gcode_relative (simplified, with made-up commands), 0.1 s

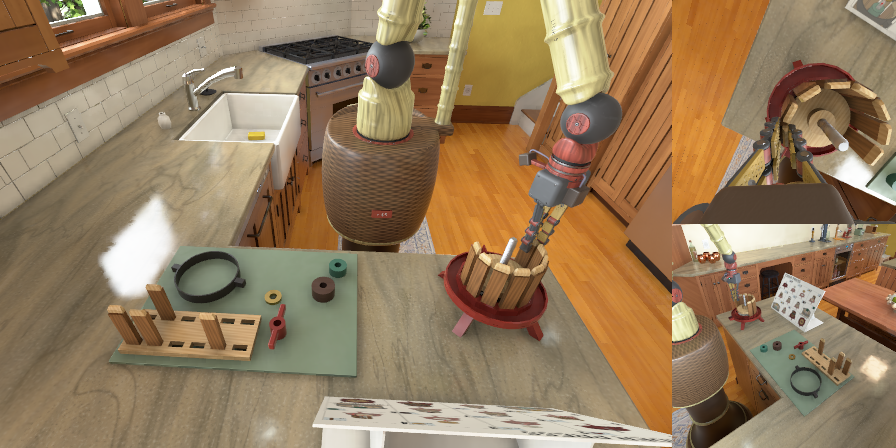R 460 291 169, -1 1 -100, 48 -88 -2, 10. Base. Camera 1028 -127 653, -79 -1 -62, -2 100 1

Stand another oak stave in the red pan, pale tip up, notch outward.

G91 G1 X0.0 Y0.0 Z0.0 A-0.1 B-0.2 C0.0 S24.1
